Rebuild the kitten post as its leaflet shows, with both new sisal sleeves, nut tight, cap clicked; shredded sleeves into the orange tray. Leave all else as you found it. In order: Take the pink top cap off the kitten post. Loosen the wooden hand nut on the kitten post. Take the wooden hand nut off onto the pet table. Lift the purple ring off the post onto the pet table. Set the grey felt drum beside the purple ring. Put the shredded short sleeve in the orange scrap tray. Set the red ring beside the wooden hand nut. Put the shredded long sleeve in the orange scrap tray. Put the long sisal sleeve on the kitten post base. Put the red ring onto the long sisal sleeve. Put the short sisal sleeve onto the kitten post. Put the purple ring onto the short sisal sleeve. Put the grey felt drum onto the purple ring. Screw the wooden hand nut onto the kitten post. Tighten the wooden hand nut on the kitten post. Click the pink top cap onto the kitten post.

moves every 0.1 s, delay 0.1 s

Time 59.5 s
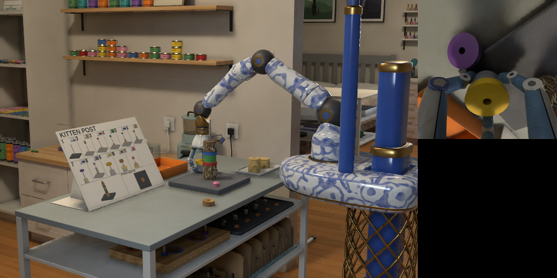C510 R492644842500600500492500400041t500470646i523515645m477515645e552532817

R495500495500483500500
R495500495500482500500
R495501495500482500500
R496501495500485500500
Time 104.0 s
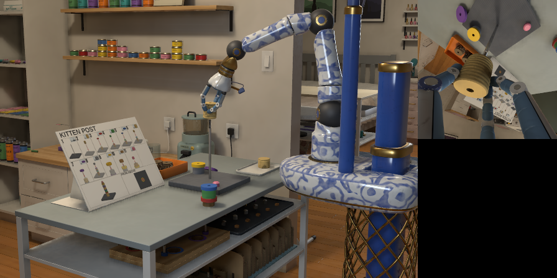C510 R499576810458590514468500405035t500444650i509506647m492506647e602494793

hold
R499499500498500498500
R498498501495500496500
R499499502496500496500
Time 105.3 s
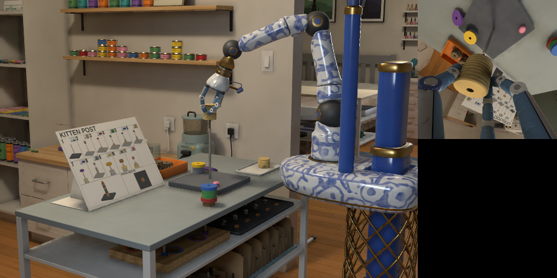C510 R498578810463592510468497405035t500444650i509506647m492506647e599495799

R500505500
R500505500
R500505500
R500505500
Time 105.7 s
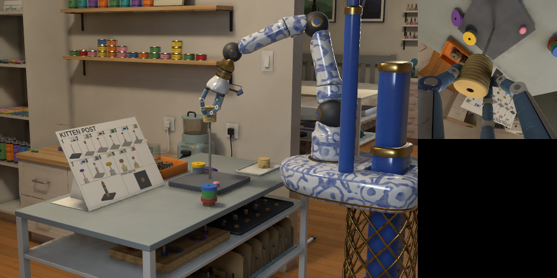C510 R498580810463592510468497405035t500444650i509506647m492506647e598496800

R500505500
R500505500
R500505500
R500505500
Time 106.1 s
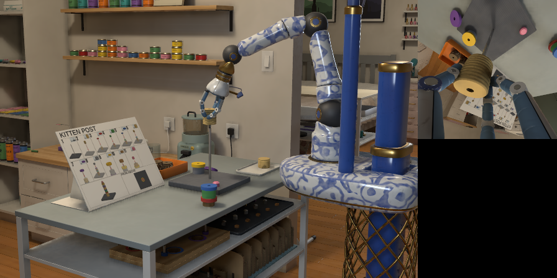C510 R498582810463592510468497405035t500444650i509506647m492506647e598496801

R501505500
R501505500
R500505500
R500504500
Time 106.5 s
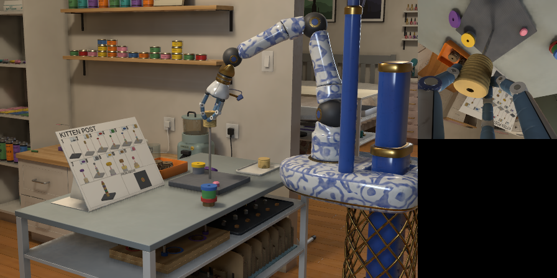C510 R498585810463592510468497405035t500444650i509506647m492506647e597496801

R500503500
R500503500
R500503500
hold
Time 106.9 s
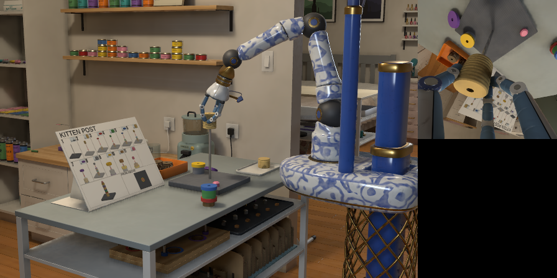C510 R498586810463592510468497405035t500444650i509506647m492506647e597497802

hold
hold
R500509500501500502500
R501519500502500504500
R501526500502500506500
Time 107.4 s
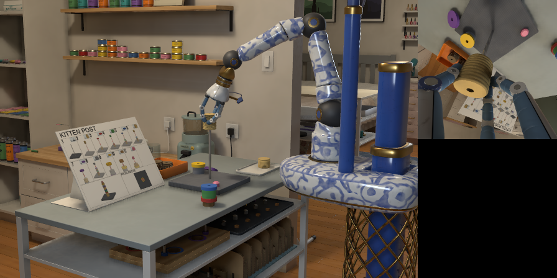C510 R498589810461591511468498405035t500444650i509506647m492506647e596497802

R501530501502500505500
R501534500501500503500
R500535500
R500536500
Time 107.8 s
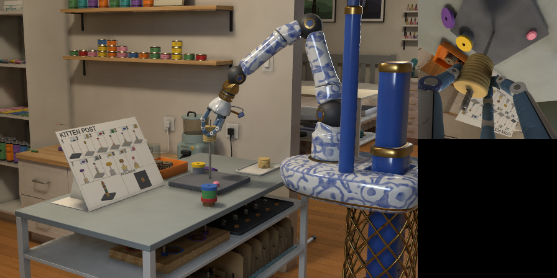C510 R498603810456589513468498405035t500444650i509506647m492506647e590498803

R500536500
R500536501
R500535501500500501500
R500532500e471509484
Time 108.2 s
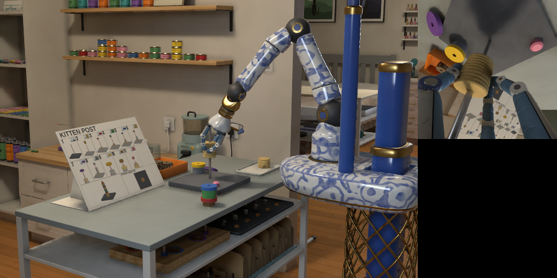C510 R498619810456589512468497405035t500444650i509507647m492506647e578502801

R500529500e475510493
R501527501e481514512
R500524501e487517525
R499520501
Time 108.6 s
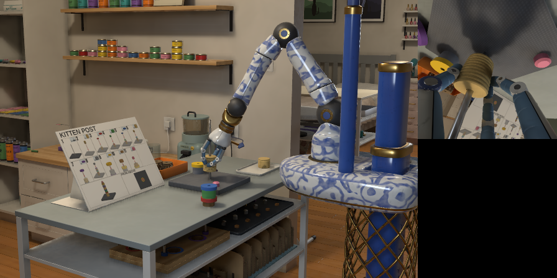C510 R499632810456589512468497405035t500444650i509507647m492506647e569508804

R499514501
R499508501
hold
hold
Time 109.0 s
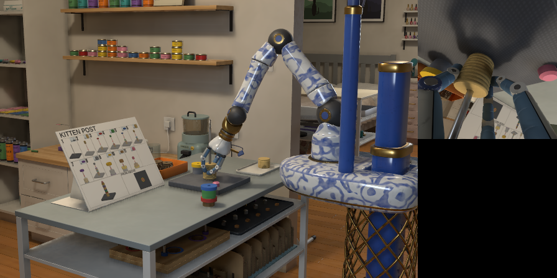C510 R499638810456589513468498405035t500444650i509507647m493506647e567512809

hold
Rt500494499i502501500m498501500
hold
hold
R500500500t500494499i502500500m498501500
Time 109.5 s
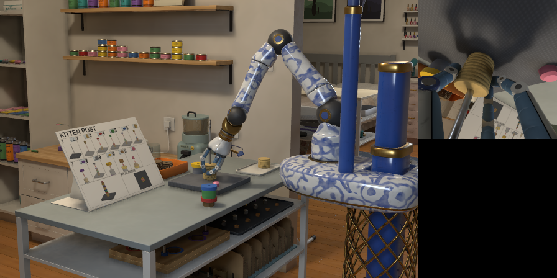C510 R499638810456589513468498405041t500439649i510508647m491507647e567512809

Rt500495499i502500500
Rt500495499i503499500m498501500
Rt500495499
Rt500495499m498501500
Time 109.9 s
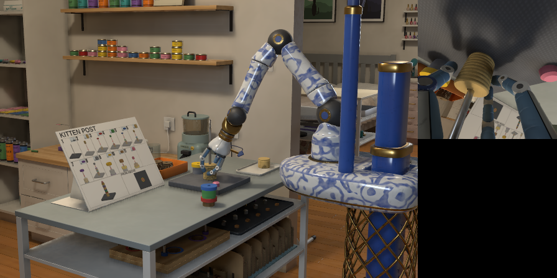C510 R499638810456589513468498405046t500434648i512508647m490508646e567512810

Ri501500500
Rt500497500
Rt500498500i499501500
Ri498501500
R501500499t500498500i499500500
R506497494t500498500
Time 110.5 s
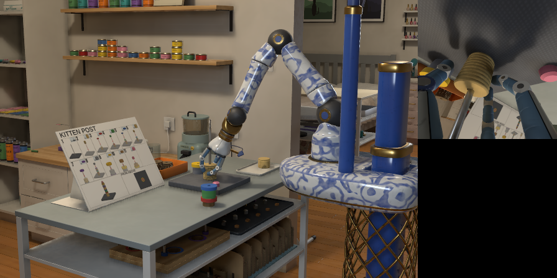C510 R499638810456589513468498405052t500428647i512509647m488509646e567512810

R513494489t500498499i501499499m499499500
R523490486t500497499
R529487482
R522485470t500499500i501500500
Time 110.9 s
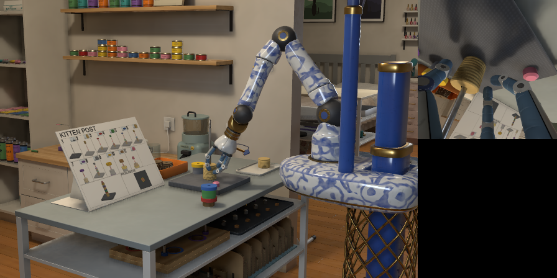C510 R508634804456589513468498405054t500425646i513508646m487508646e573507807

R510486457
R500487449t500499500
R497487448500500499500t500499500
R495487448
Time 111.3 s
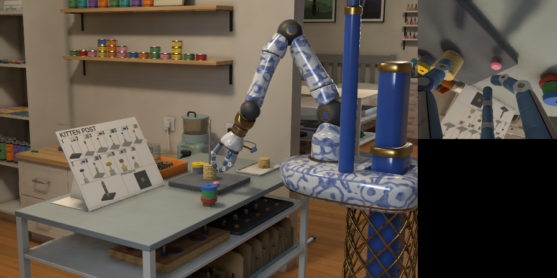C510 R509628784456589513467498405055t500424646i513508646m487508646e575502794

R495487447500500499500t500499500
R495488448
R496489448t500499500
R497493448t500499500
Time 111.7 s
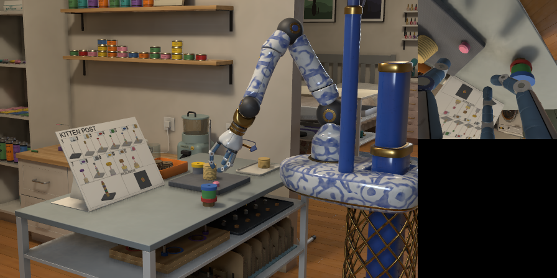C510 R507623761457589514467499406055t500423646i513508646m487508646e572502785

R499500447500500499500t500499500
R502512450t500499500
R505522455t500499500
R508531466500499500500
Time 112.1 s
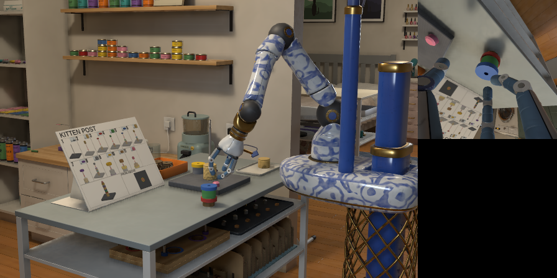C510 R508627740458590514467500406056t500422646i513508646m487508646e561509776

R511537477
R510532487
R507523493
R504511498
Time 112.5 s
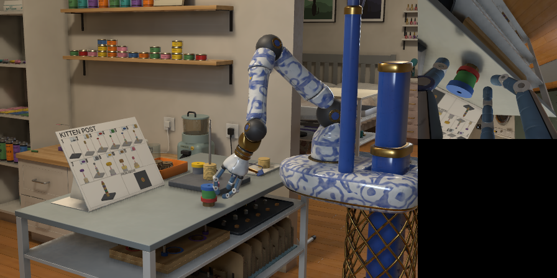C510 R512640733458589515468500405057t500421646i513508646m487508646e553516769

hold
hold
R500500500
R499501500
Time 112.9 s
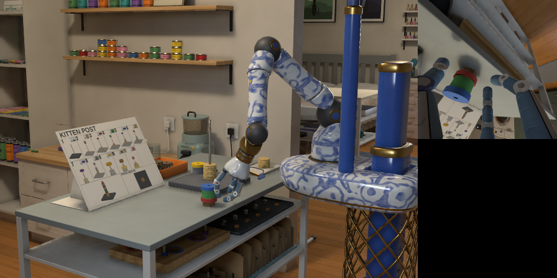C510 R512641733458589514468500405057t500421646i513508646m487508646e551518768

R494504503
R488507505
R482509507
R480509509
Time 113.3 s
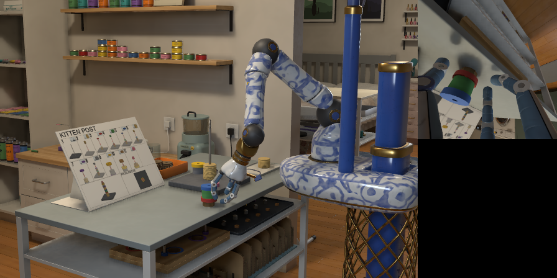C510 R508644734458590514468500405057t500421646i513508646m487508646e549521769

R479507509
R480505508e492509509
R485502509
R490501509
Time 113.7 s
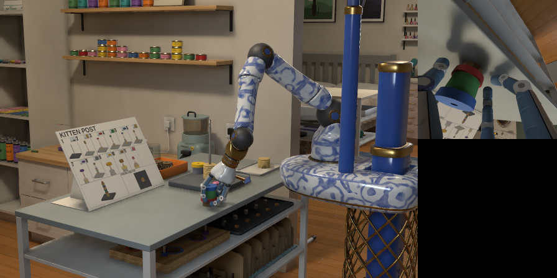C510 R499647738458590514468500405057t500421646i513508646m487508646e546524773

R496500506
hold
hold
hold
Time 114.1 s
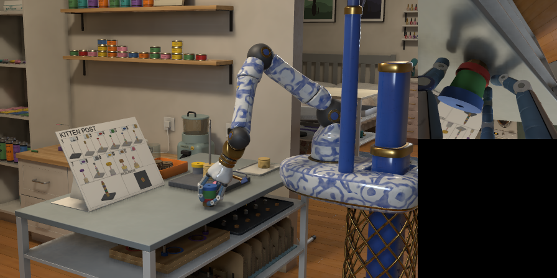C510 R498647740458590514468500405057t500421646i513508646m487508646e545524773

Rt500507502i498499500m501499500
hold
Rt500507502
Rt500507501i498499500m501499500
Rt500507501m501499500
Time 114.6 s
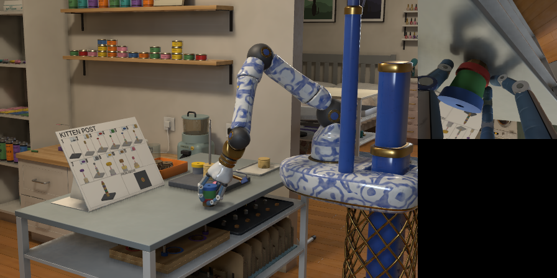C510 R498647740458589514468500405049t500429648i511507647m488507646e545524773

Rt500507501i498499500m502499500
Rt500507501
Rt500507501m502499500
Rt500507501i498499500
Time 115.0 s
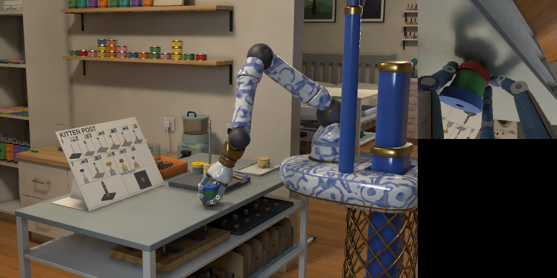C510 R498647740458589514468500405041t500438649i510506647m490506647e545524773

Rt500507501
Rt500507500i499498500m501498500
Ri499496500
Rt500506500i499496499m501497500
Ri498495499m501496500
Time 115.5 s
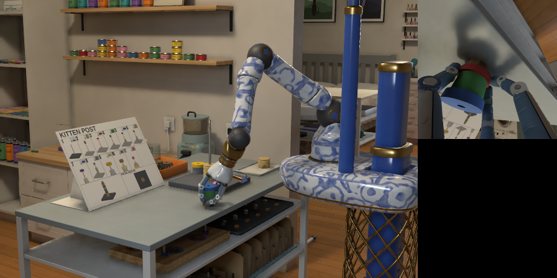C510 R498647740458589514468500405039t500441649i509507648m490507647e545524773

R500499500i498495498m501496499
R500494500
R500486500
R500476502
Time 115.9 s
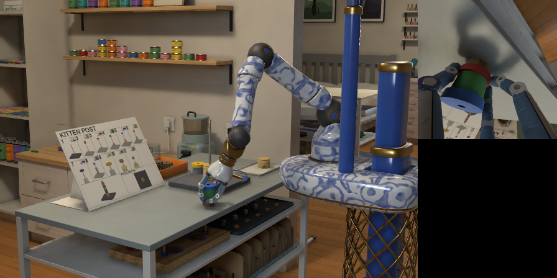C510 R498644740458589514468500405039t500440649i509506647m490506648e547522774

R500467504
R501462510
R501461518
R500463526
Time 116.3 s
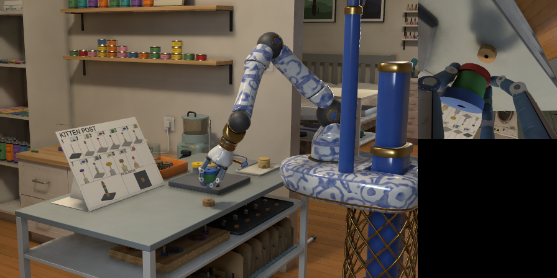C510 R498629744457589514468499405039t500440649i509506647m490506648e558511779

R500466531
R500468534501500499500
R500468534
R500468534
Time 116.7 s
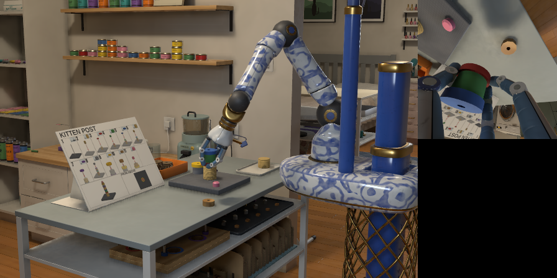C510 R498616756458590514468500405039t500440649i509506647m490506648e568504784

R501468534
R501468533e531488509
R500468533
R500468534
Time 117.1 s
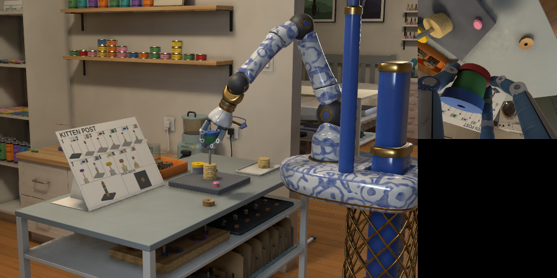C510 R498600772458589514468499405039t500440649i509506647m490506648e586496789

R500468534
R500468533
R500469533500500499500
R501474535
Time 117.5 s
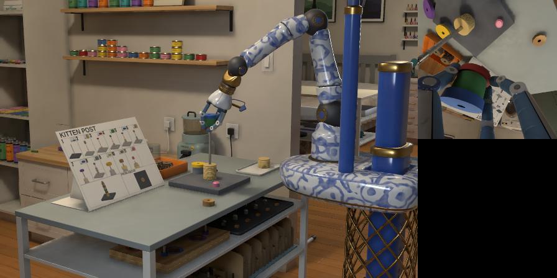C510 R498586787458590514468499405039t500440649i509506647m490506648e597493786

R501480538
R500490538
R500497537
R500501531
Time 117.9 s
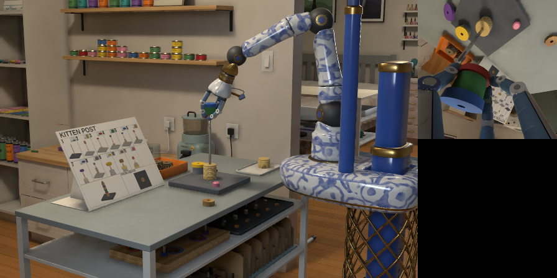C510 R498581803458590514468499405039t500440649i509506647m490506648e600493788

R501501522
R501501512
hold
hold
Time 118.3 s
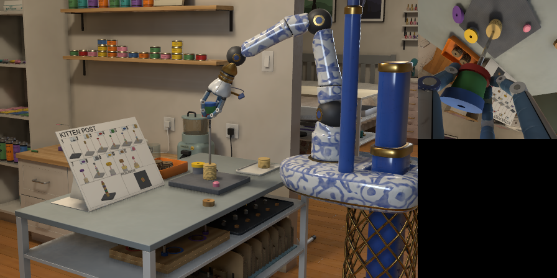C510 R499581809458590514468499405039t500440649i509506647m490506648e600493790

hold
R500501500
R501503500
R501505499
R501505499
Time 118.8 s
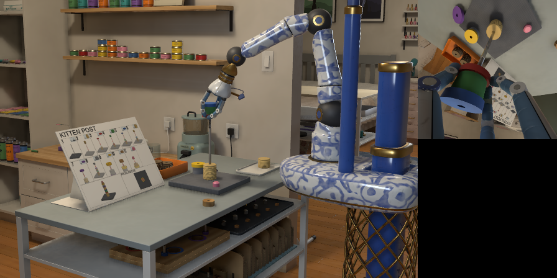C510 R499582810458590514468500405039t500440649i509506647m490506648e599493791

R501505500
R501505500
R500505500
R500505500
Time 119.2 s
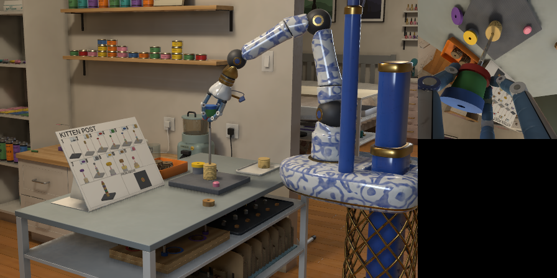C510 R499585809458590514468500405039t500440649i509506647m490506648e599494792

R500505500
R500505500
R500505500500500501500
R500505500
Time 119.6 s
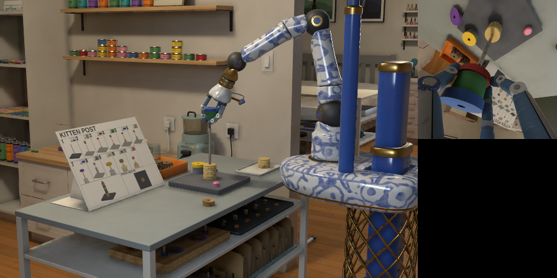C510 R499587809458590514468500405039t500440649i509506647m490506648e598494793

R500505500
R500506500
R501505500
R501505500
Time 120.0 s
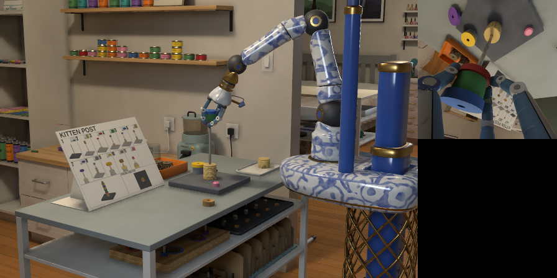C510 R499589809457589514468499405039t500440649i509506647m490506648e597494794

R500505500
R499505500
R500505500
R501504500
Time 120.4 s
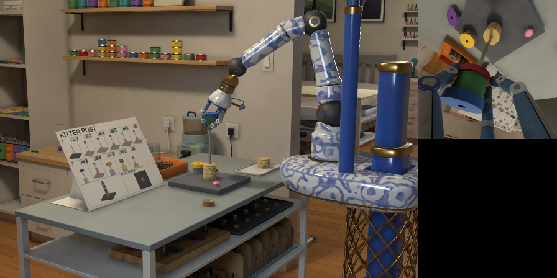C510 R499592809457589514468499405039t500440649i509506647m490506648e596495795

R500503500
R500503500
R500502500
hold
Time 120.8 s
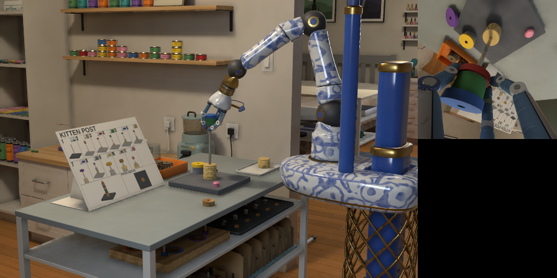C510 R499593809457589514468499405039t500440649i509506647m489506648e595495795

R500500500
hold
hold
R500505500
R500512500
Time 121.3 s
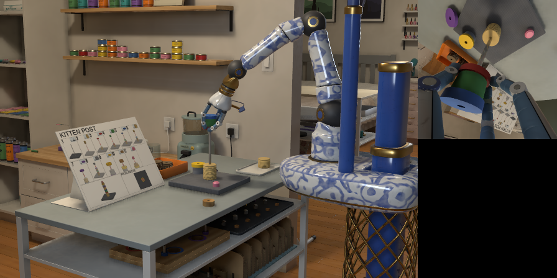C510 R499594809457589514468499405039t500440649i509506647m489506648e595495796

R500520501
R500526501
R500532501
R500537500
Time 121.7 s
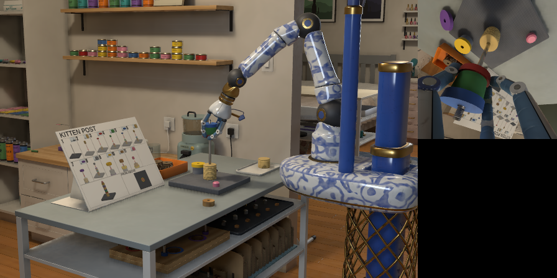C510 R499606809457589514468499405039t500440649i509506647m490506648e589498799

R501540500
R500539500
R500535501e471510490
R500530501e472509482
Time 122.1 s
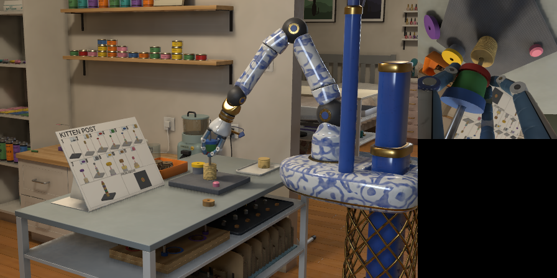C510 R499623809458589514468499405039t500440649i509506647m490506648e576502798

R500521501e479507483
R500513501
R501506501
Re498501499
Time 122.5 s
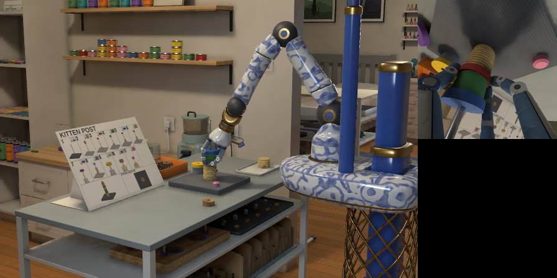C510 R500630809458590514468499405039t500440649i509507647m490506648e570505793

hold
hold
hold
Rt500494499i502501500m498501500
hold
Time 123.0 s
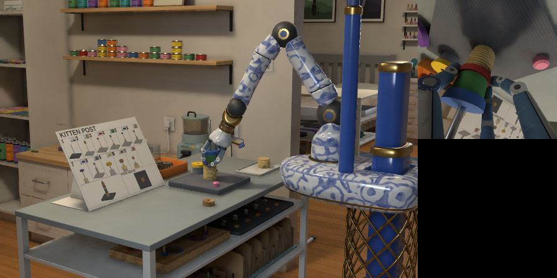C510 R500630809458590514468500405039t500440649i509507647m490506648e569505793

hold
Rt500494499i502501500m498501500
Rt500495499i501500500m499500500
Rt500495499i500499500m500499500
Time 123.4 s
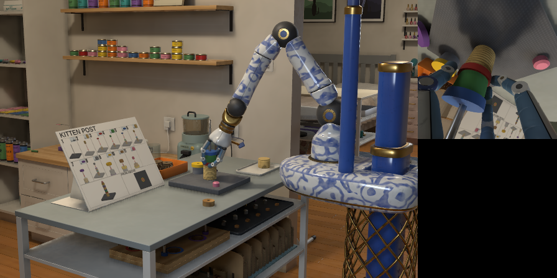C510 R500630810458589514468500405048t500433648i511508647m487508648e569505793

Rt500495499m501500500
Rt500495499i501500500m500500499
hold
Rt500497499
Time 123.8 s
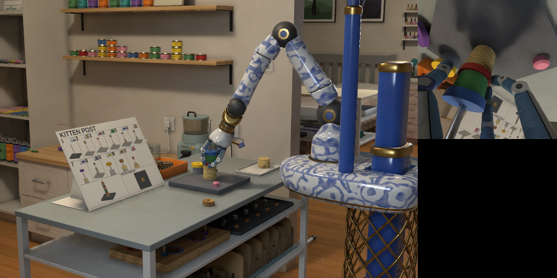C510 R500630810458589514468500405051t500427647i512508648m488507647e569505793

Rt500497499
Ri500500499
R501499499t500499500i501500499
R505497494
R512494489
R524491489500502500500t500499500
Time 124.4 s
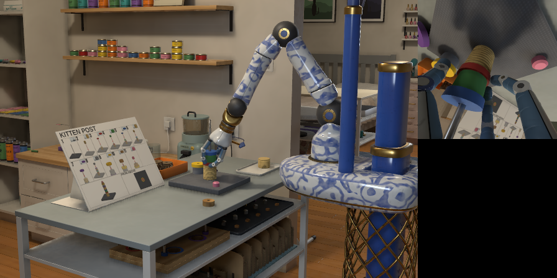C510 R501629808458590514468500405055t500424646i513508647m487507647e572503792

R534489492499504500500
R534491499499510499500
R530495505498516497500t500499500e516491483
R526498511497519495500t500499500e511494490
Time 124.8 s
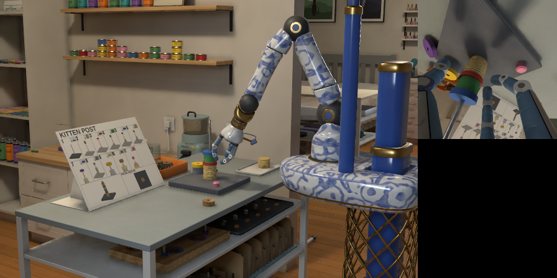C510 R514624806460590518458499409056t500423646i513508647m487507647e582498788

R525499514496522495500t500499500
R526499518496524495500t500499500
R526500521497525495500
R525501526498525496500
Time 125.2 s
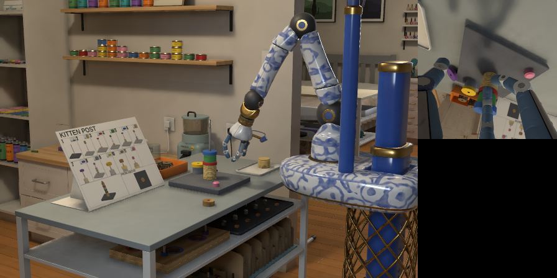C510 R526623813473593524430498429056t500421646i513508647m487507647e586496789

R524503533499526497500
R523504541500525497500
R521505546502523498500
R518506550503521499500
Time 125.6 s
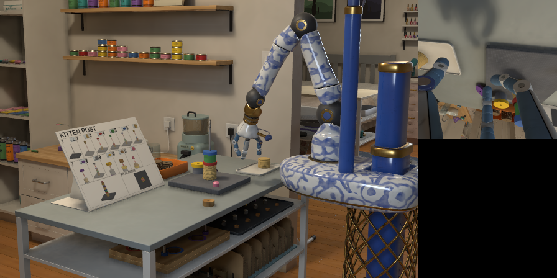C510 R535625826485594529411500455057t500421646i513508647m487507647e586497792

R516507551504519500500
R515508552504518500500
R514508551505517501500
R513508552505517501500
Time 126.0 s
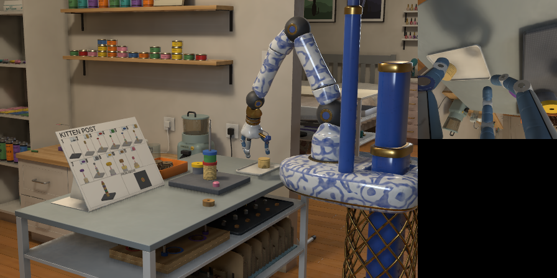C510 R544629851497593537401502487057t500421646i513508647m487507647e579502802

R513508552505517501500
R513507550505516500500
R512506546505515500500
R509505537504512501500
